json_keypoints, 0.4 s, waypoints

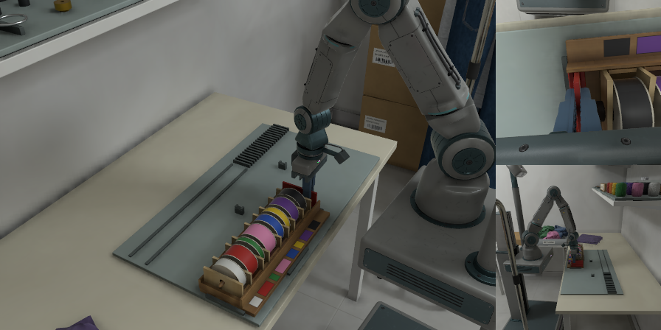R 385 74 75, -1 0 -100, -10 99 0, 5. Base. Camera -146 1001 897, 51 -65 -57, -79 -61 -2
{"arm": {"points": [386.0, 73.8, 195.1, 386.4, 61.5, 75.1, 383.9, 86.0, 75.1]}, "base": [0.0, 0.0, 0.000]}

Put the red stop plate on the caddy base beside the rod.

{"arm": {"points": [385.6, 73.9, 195.0, 387.0, 55.6, 75.0, 383.3, 92.1, 75.0]}}
